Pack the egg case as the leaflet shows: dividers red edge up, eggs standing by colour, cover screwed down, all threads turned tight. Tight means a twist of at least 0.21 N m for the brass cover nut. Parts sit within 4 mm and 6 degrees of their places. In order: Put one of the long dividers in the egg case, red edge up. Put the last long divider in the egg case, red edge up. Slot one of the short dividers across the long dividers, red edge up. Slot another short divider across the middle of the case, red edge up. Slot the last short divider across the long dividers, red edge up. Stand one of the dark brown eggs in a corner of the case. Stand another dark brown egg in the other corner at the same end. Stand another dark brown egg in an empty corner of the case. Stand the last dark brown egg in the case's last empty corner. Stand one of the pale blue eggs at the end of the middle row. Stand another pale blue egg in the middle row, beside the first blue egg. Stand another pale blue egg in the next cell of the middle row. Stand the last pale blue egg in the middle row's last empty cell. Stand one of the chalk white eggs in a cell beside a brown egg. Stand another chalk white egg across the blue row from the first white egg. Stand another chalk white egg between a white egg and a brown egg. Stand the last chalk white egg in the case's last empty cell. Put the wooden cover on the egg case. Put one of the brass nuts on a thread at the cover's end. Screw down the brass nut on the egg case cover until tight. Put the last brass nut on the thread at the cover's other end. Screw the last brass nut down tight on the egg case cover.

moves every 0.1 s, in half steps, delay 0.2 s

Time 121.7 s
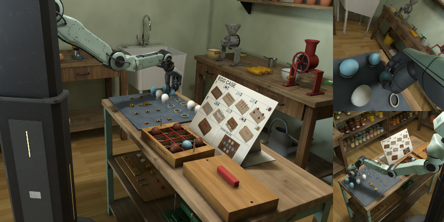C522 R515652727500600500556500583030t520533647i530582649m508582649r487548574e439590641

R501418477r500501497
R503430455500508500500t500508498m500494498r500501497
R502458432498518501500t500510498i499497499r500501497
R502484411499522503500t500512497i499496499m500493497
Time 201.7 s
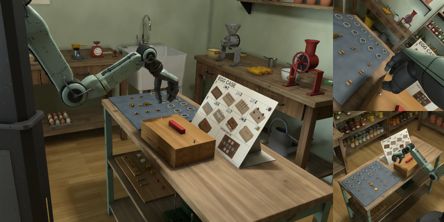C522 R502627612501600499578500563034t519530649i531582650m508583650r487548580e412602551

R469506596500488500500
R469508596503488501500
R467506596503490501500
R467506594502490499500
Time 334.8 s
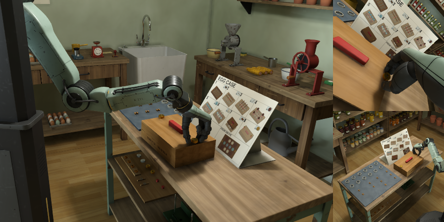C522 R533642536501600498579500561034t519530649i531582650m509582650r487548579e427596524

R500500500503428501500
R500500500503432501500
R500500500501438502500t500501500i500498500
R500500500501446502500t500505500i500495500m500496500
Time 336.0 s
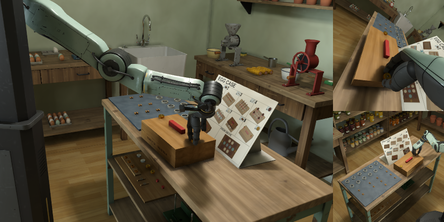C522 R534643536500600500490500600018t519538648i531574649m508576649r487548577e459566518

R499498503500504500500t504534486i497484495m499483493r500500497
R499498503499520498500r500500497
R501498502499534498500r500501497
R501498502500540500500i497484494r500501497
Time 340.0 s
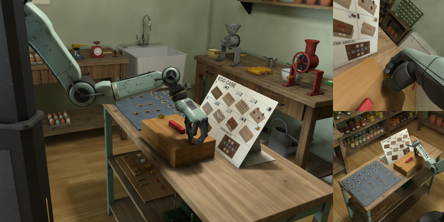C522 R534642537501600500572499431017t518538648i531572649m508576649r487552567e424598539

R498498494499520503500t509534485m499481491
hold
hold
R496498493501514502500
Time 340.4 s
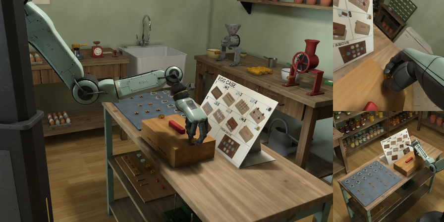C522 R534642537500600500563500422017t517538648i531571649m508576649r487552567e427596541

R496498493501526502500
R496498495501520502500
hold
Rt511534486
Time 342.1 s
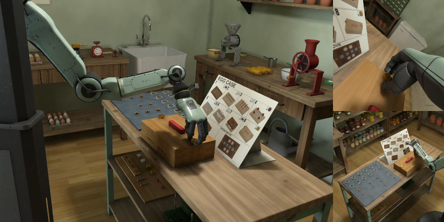C522 R534642536500600500553500415034t518529648i530582649m508583650r487551573e430594542

Rr500498505
hold
Rr500499502
hold
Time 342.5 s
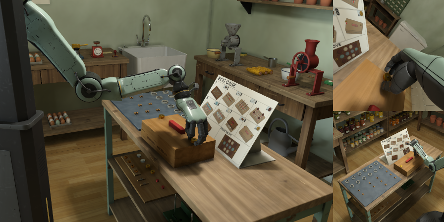C522 R534642536500600500553500415033t519530649i531582650m508582650r487548579e430594542

hold
hold
R503500501
hold
R500500500
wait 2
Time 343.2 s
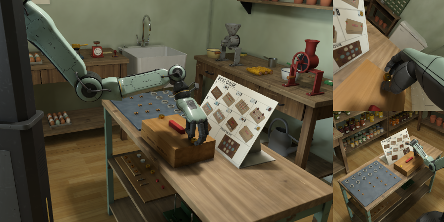C522 R534642536500600500553501415033t519530649i531582650m508582650r487548580e430594542

R500482500t500497500i500504500m500504500
R498460501t500493500i500507500m500507500
R493440498t500490500i500510500m500510500
R487428493t500489500i500510500m500510500
R480426489
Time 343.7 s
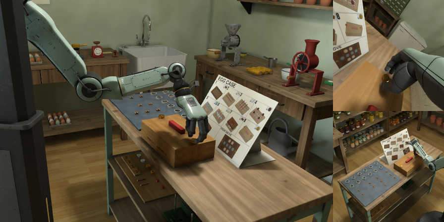C522 R533634536500600500553500415046t519524649i531588650m508589650r487548580e431594542

R475432487
R472444486
R475456487
R480468489
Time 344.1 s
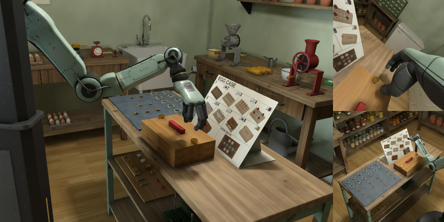C522 R529621534500600501553500415060t519517649i531595650m508595650r487548580e430594541

R485478492
R491490497
hold
R500500500
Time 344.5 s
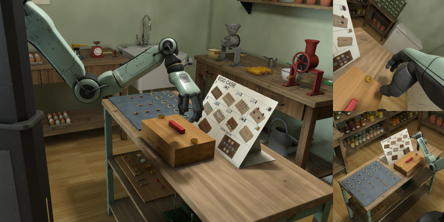C522 R525614532500600501553500415060t519516649i531595650m508595650r487548580e429595541

hold
hold
hold
hold
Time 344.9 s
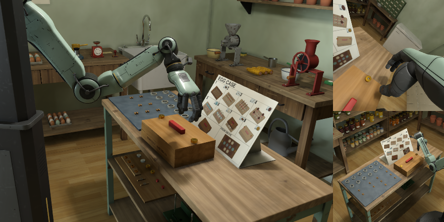C522 R525614532500600500553501415060t519516649i531595650m508595650r487548580e429595541

hold
hold
hold
hold
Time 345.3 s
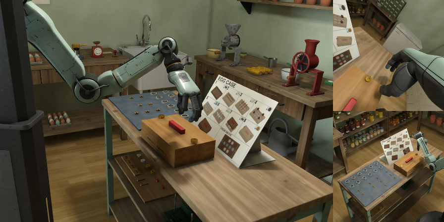C522 R525614532500600500553501415060t519516649i531595650m508595650r487548580e429595541

hold
hold
hold
hold
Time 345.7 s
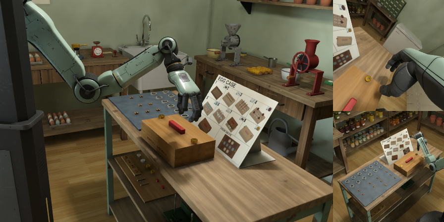C522 R525614532500600500553501415060t519516649i531595650m508595650r487548580e429595541

done
